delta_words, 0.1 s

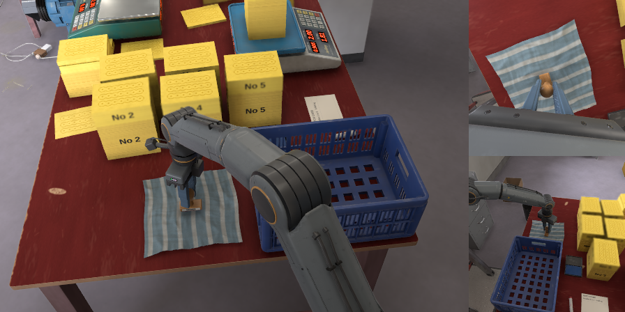R -175 1033 791, -6 100 0, 35 2 94, 30. Camera 1082, -4 74 67, 100 5 0

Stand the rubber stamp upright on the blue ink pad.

R right 13 up 33 away 12 cw 5 close 10
